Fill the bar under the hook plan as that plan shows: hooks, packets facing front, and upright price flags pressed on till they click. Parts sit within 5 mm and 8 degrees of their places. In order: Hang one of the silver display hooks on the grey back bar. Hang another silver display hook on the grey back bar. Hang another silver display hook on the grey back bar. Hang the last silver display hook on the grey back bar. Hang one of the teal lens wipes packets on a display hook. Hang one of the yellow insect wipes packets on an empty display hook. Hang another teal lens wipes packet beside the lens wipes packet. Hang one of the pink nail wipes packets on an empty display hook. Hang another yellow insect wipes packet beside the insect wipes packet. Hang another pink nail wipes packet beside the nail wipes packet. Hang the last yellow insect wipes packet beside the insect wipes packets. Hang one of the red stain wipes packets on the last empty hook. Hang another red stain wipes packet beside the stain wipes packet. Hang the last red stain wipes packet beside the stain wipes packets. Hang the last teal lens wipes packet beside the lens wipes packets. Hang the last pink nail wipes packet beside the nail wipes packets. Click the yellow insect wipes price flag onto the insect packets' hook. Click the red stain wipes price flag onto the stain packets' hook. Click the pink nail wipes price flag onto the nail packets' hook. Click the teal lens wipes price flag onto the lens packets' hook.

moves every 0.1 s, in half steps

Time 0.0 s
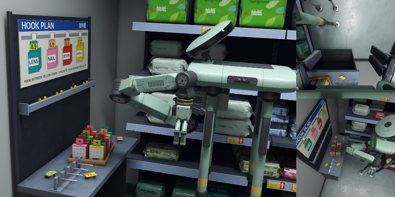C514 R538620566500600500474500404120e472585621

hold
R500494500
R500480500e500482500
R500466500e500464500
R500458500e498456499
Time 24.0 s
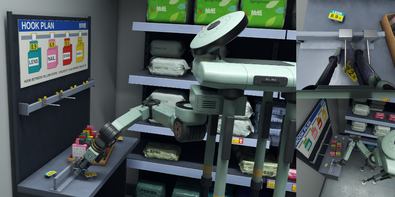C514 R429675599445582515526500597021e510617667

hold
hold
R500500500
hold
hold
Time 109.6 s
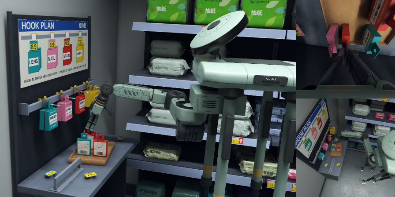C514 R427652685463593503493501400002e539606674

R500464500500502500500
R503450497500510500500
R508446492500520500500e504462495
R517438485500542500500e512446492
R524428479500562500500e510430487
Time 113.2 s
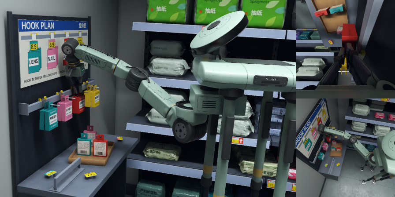C514 R413597678510593536404500527003e489574640

R500502500500500500500
hold
hold
hold
R501498498
R499486493
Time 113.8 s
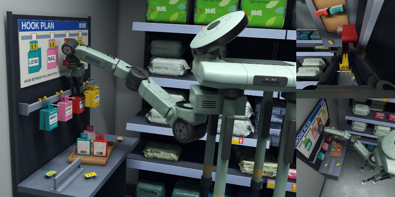C514 R413597678510593536404500527012e489574640

R498472488500496500500
R503470482499490502500
R512480481499480502510e539478521
R526498480497464501500e574480550
R540516476496446500500
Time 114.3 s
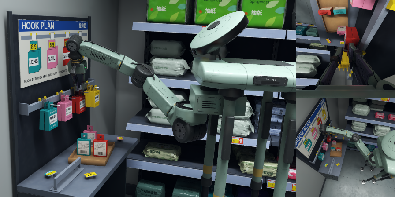C514 R416593673503593537400500508020e496569643

R557532467493428497500
R569540459489412491500
R569542459488412488500e603528564
R561546467488420488500e585534550
R555566477489426489500e571548547
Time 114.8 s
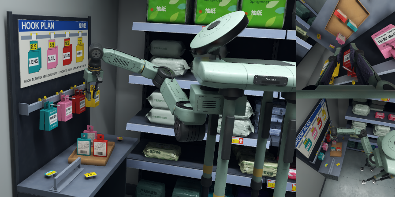C514 R432603664487596525420504441022e522574661

R549588486489428489500e565568546
R549610492490426492500e567586547
R551626493490422494500e569600544
R548622494491426496500e566598534
R542608493492434499500e560588523
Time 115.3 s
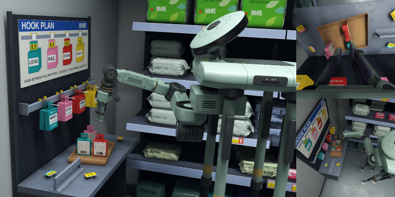C514 R444632662481598508473502404022e540595673

R530576495496452500500
R519546497497470501500
R510522498498486499500
hold
hold
hold
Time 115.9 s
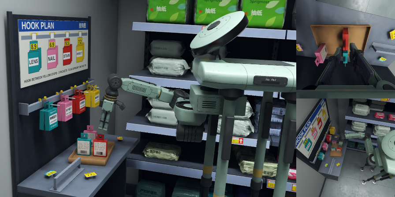C514 R448641661480598502492500400022e546605675

R495518502
R490538504
R488550504
R490544502500500500478
R494528500
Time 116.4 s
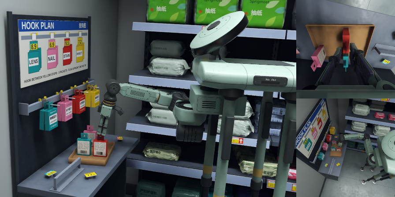C514 R446648662480598502491500400022e545610675

R498512499
hold
hold
hold
hold
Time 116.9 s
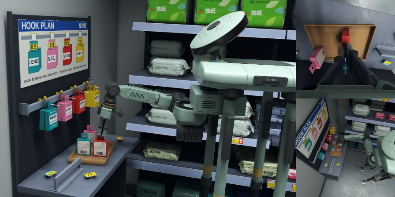C514 R446651662480598502491500400002e545611675

hold
R500482500e498484499
R500462500500502500500e496474498
R499440502500510500500e494464498
R498428506500522500500e489456495
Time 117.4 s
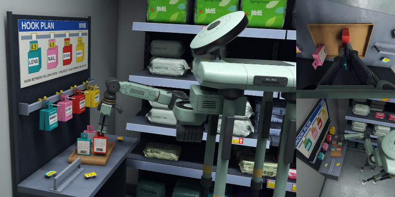C514 R446646662480598502490500400002e545607675

R498404510500542500500e484436491
R498386514500560500500e480420485
R496372516500574500500e472406478
R490376518500578500500e467406471
R480390522500586500500e452412465
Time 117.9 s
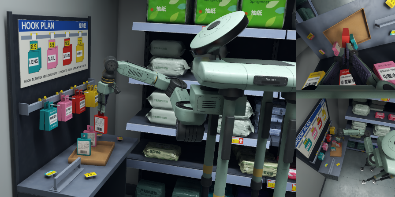C514 R445619665483598511446500416002e539587670

R468408526502594501500e439420459
R456438527502598501500e424438458
R449452529502600501500e413450453
R449464529502594501500e409466454
R453472526502584501500e413478453
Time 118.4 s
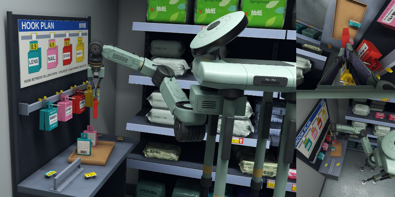C514 R435599672497598519401500484002e519571659

R464480520502566501500
R478488512502542501500
R491496507502520501500
R497500503
hold
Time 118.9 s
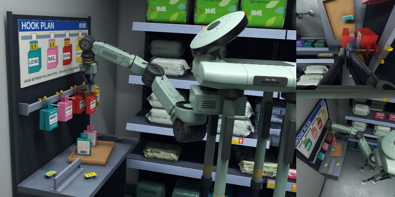C514 R428595675505598520404500526002e508570653

hold
hold
hold
R490500504498500499500
R477500508
R466502510
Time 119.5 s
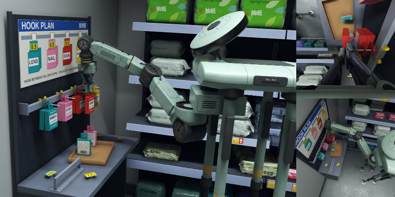C514 R426595676505598519404500526002e505570651

R460502512
R463502511
R473504508
R485502505
hold
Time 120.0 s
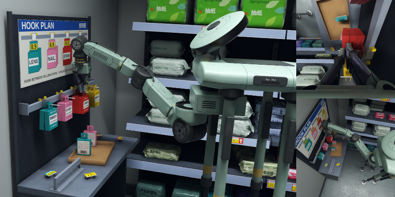C514 R419596678505598519403500526002e495572645

hold
hold
R500500500500502500510
R500502500500502500506
hold
hold
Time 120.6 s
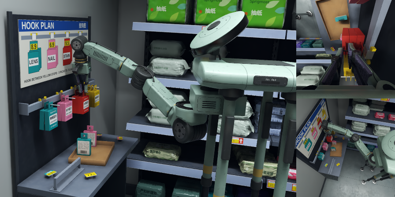C514 R419596678505598519404500527012e495573645

hold
hold
R499492497
R498480495
R501472492500496500500
R506472490500490500500
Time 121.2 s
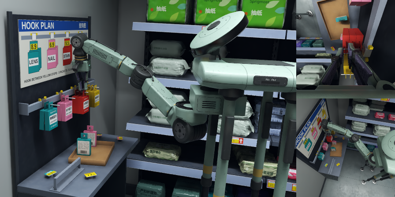C514 R419592677505598519403500525012e494571643

R514488488502480501510e539484521
R523508486504466502500e572490545
R538530481505452504500
R549544475507438505500
R555556473508428508500
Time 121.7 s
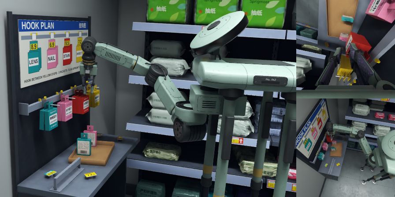C514 R427598672494597524401497486022e512570655

R552570469508416508500e620540567
R537584472508412506500e604556556
R519596475508410506500e580572548
R502606479508410506500e558590543
R490610483508412506500e541596537
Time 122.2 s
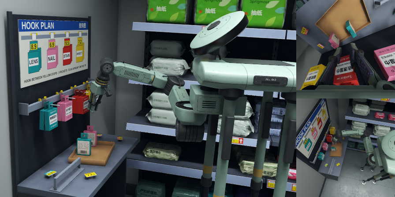C514 R433621666470594518440497420022e536586670

R483608484508416508500e530594527
R481598488506426507500e520584519
R487574490507444505500
R492552494506460502500
R495528496504476502500
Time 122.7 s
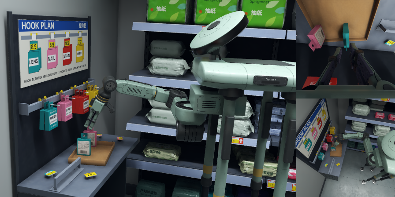C514 R430641663460592505489500401022e541605674

R498512499
hold
hold
R491518501498500499500
R484536502
R478548502497498501500
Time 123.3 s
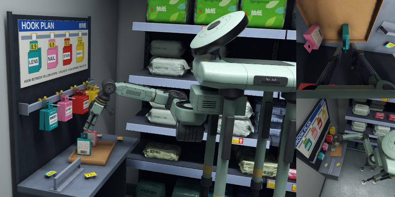C514 R428645663460592503491500400022e540608675

R480544502499498502478e489516500
R486528503e494506500
Re494504500
hold
hold
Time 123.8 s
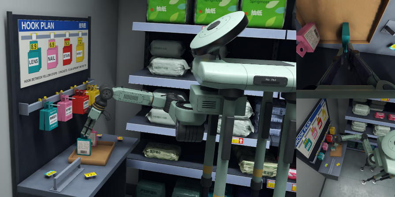C514 R425651664459591503492499400003e538611674

hold
R500502500
hold
hold
R500486500
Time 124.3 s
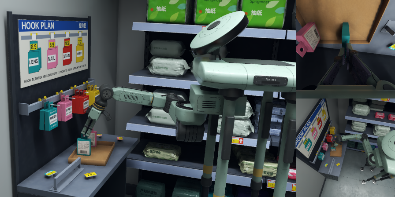C514 R425651664459591503492499400002e538611674

R502468501
R507458499
R514462497
R535476495500502500500e534482501
R554486490500504500500
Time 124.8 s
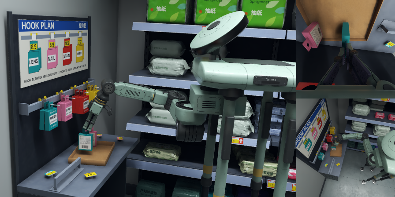C514 R427644663459591503492500400002e541607675

R557492489500514500500
R545496491500526500500
R534500492498548499500
R525500491498568499500e500460496
R524500490501586498500
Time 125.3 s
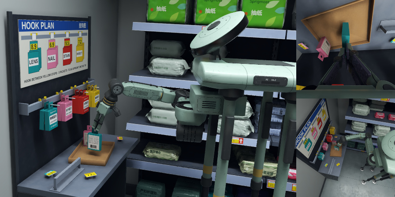C514 R440643661462591515460499408002e549603674

R522500489501596498500
R524502488500600500500e448454489
R526500489499600502500e443458487
R526500489500598500500e441464486
R522500489500590500500e441476486
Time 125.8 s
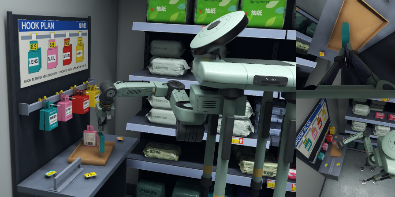C514 R446643658487591539405499470002e536592671

R517502490500572500500e453482487
R514506493500550500500
R508522497500526500500
R504536500500512500500
R503542499
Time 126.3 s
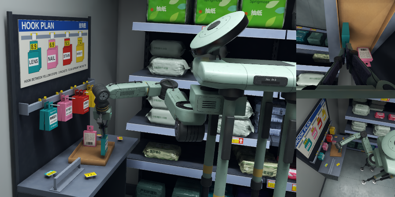C514 R449647657504591541400500509002e529591670

R501534498
R501520498
R500506500
hold
hold
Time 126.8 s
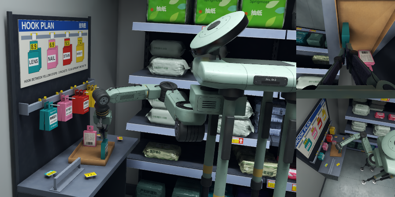C514 R449651657503591541400499509002e529594671

R500500500500500500516
hold
hold
R500500500498500499500
R501498503488500502500
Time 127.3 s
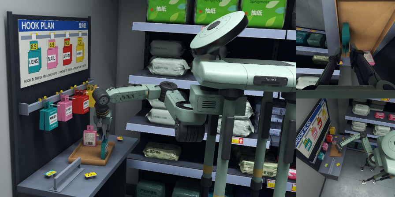C514 R449651657503592540400500509022e529594671

R500496506473500502500
R501494513450500505500e541540515
R501494518430500508500e551558517
R503496523418502509500
R503500523418500509500
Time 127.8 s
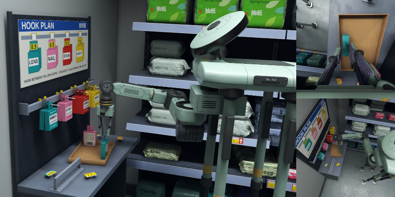C514 R450650661499599487401500510022e538606674

R501504518437500506500
R502504512459500505500
R500502504481500503500
hold
hold
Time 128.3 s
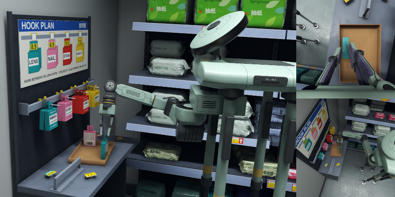C514 R450651663496592462400499510022e539617675

hold
R499502497501498498500
R498504495501498498478
R498506495
hold
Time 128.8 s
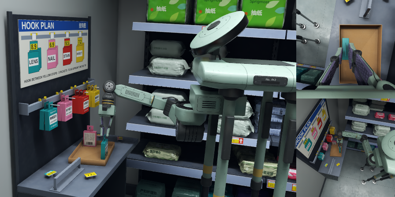C514 R450651662497593463400500509011e539617675

hold
hold
hold
R500486500e499480502
R500470500
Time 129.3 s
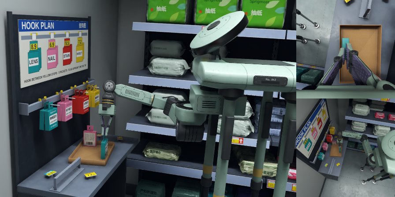C514 R450650662497593463400500509002e539616675

R494454493e496446498
R486450481500502500500e486444496
R472444463501504498500
R458442444500506500500
R446434428500506500500
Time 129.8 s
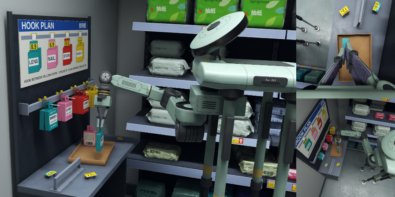C514 R443636653496593463401501512002e534604673

R439428418500508500500
R435422412500508500500e432450476
R436426413499508502500e438446472
R436424413499508502500
R436424413499508502500
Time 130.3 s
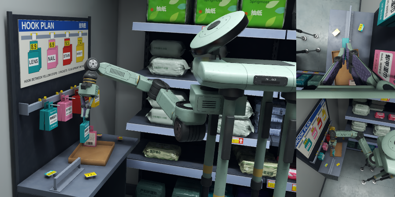C514 R427617631494593464402501519002e517591666

R436424415500508500500
R436424413500508500500
R440428419499508502500
R446436428499508502500
R459452446
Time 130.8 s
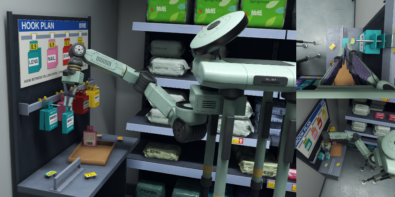C514 R413600612492593464403501525002e499580653

R473470465
R488488486499502502500
R497496497
hold
hold
